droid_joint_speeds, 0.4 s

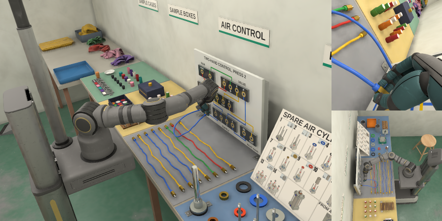R joints 41 85 80 67 -49 58 -82, 610 57 102, 26 -1 -96, 0 100 -1, 9, tips 13 27 104, 17 49 105, 4 49 104. Torso joints 581. Base. Camera -78 -1128 881, 33 82 -48, 89 -43 -12

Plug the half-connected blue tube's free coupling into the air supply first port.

[-0.01, 0.00, 0.00, -0.01, 0.00, 0.01, -0.02, 1.00, 0.000, 0.000, 0.000, 0.000, 0.000, 0.000, 0.000, 0.000, 0.000, 0.000, 0.000, 0.000, 0.000]
